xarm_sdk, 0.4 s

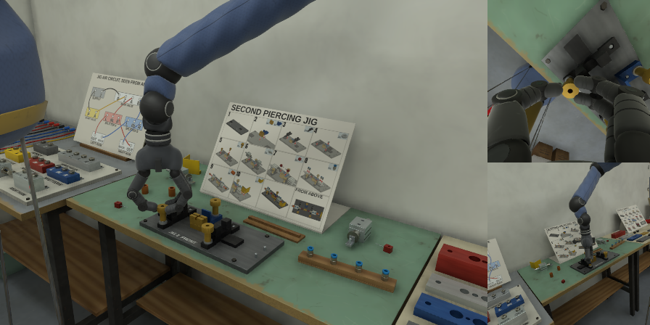R 511 -165 58, -1 0 -100, 42 -91 0, 16, tips 0 -21 157, 15 17 159, -15 19 160. Base. Camera -317 -604 521, 91 25 -34, 27 -96 2
arm.set_servo_cartesian([511.3, -165.1, 58.5, -179.9, 0.3, 24.6])
arm.set_gripper_position(92)
arm.move_thumb(0.0, -20.8, 157.3)
arm.move_index(15.2, 17.4, 159.3)
arm.move_middle(-15.2, 19.1, 159.5)
base.move(0.0, 0.0, 0.0)

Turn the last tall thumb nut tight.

arm.set_servo_cartesian([512.5, -164.4, 59.2, -180.2, -0.1, -16.1])
arm.set_gripper_position(8)
arm.move_thumb(0.0, -14.6, 154.4)
arm.move_index(15.2, 10.1, 156.3)
arm.move_middle(-15.2, 11.1, 156.5)
base.move(-0.1, 0.0, 0.0)
